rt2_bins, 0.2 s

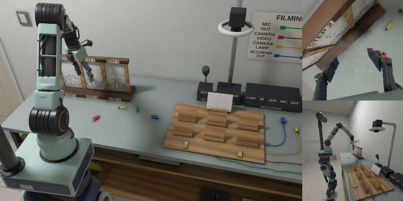R 560 97 177, 14 -5 -99, -51 -86 -3, 90. Base. Camera -687 -535 1021, 77 18 -61, 18 -98 -5

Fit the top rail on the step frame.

0 126 128 110 125 125 158 89 128 128 128
